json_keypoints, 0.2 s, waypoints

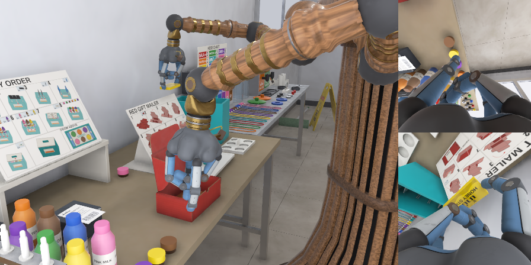R 557 -652 1092, 8 -7 -99, 83 -54 11, 0, tips 0 35 115, 64 0 180, 0 -6 140, -66 0 180. L 615 294 959, 12 -1 -99, -99 5 -12, 0, tips 0 -35 115, 30 0 190, 0 8 139, -47 0 179. Base. Camera 744 1130 1377, -17 -94 -29, -98 18 0
{"right": {"points": [547.2, -643.7, 1211.0, 549.0, -647.1, 1090.7, 565.6, -657.9, 1092.9], "thumb": [0.0, 35.0, 114.8], "index": [64.2, -0.1, 179.5], "middle": [0.0, -6.5, 139.6], "ring": [-66.1, 0.1, 179.6]}, "left": {"points": [600.9, 294.8, 1078.5, 605.5, 294.7, 958.2, 625.4, 293.7, 960.6], "thumb": [0.0, -34.7, 114.6], "index": [29.6, -0.2, 189.6], "middle": [-0.2, 7.6, 139.2], "ring": [-47.2, 0.0, 178.8]}, "base": [0.0, 0.0, 0.000]}

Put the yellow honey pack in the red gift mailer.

{"right": {"points": [545.6, -492.5, 1211.2, 546.8, -493.8, 1090.8, 563.1, -505.3, 1092.8], "thumb": [0.0, 33.9, 119.8], "index": [59.2, -0.1, 179.4], "middle": [0.0, -10.2, 132.9], "ring": [-60.9, 0.1, 179.0]}, "left": {"points": [600.8, 295.1, 1078.1, 605.5, 294.9, 957.8, 625.3, 293.9, 960.3], "thumb": [0.0, -33.6, 119.8], "index": [36.9, -0.3, 190.8], "middle": [0.0, 14.1, 129.0], "ring": [-48.1, 0.0, 179.5]}, "base": [0.4, -0.6, 0.001]}
